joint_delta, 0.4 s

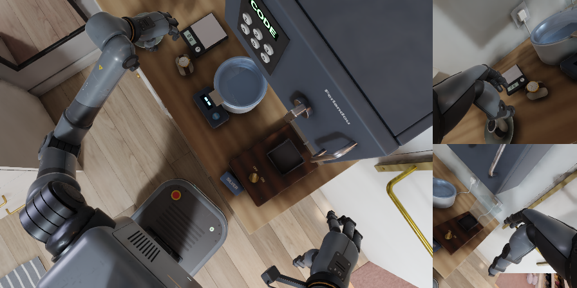R joints 64 117 -29 134 -75 74 -132, 386 -201 1208, 0 0 -100, 100 0 0, 96, tips 17 -13 122, 29 106 123, 6 107 125, -18 107 121. L joints 1 35 16 118 45 -82 -5, 523 412 966, 7 -1 -100, -98 19 -7, 46, tips 17 -16 123, 26 -78 125, 6 -78 125, -15 -78 121. Torso joints 678. Camera 339 35 1906, 7 7 -100, 68 -73 0

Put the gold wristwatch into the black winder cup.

L513512479503603487389501t500500500i500500500m500500500r500500500
